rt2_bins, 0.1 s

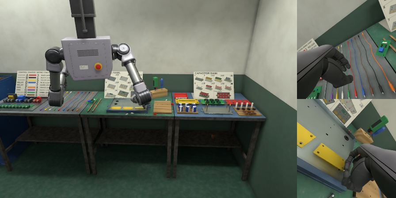R 252 -407 818, -2 -17 -98, 94 -34 4, 0, tips 15 36 108, 21 50 108, 5 44 64, -12 41 57, -28 39 52. L 459 309 1008, 0 0 -100, -100 0 0, 19, tips 15 -30 124, 22 -63 125, 5 -64 125, -12 -63 122, -32 -65 109. Base. Camera -1302 -136 1599, 90 -18 -40, -20 -98 -1

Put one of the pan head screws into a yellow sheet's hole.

0 128 128 130 128 128 128 255 128 128 128 128 128 128 128 128 128 128 128 128 128 128 128 128 128 128 128 128 128 206 128 128 128 128 128 128 128 128 128 128 128 128 128 128 128 128 128 128
